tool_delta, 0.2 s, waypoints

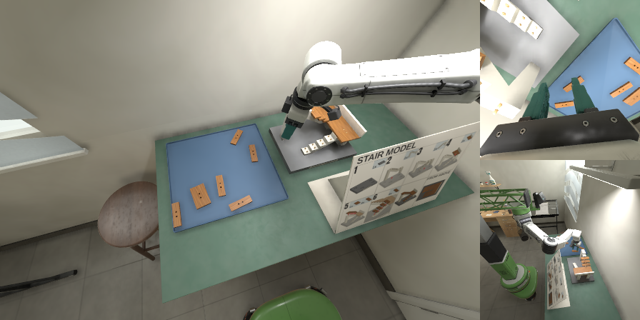R 164 438 369, -7 100 4, -39 1 -92, 42. Base. Head -17 60. Camera 610, 0 87 50, 100 0 0

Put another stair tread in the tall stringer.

R461523518499512462500 B500500500
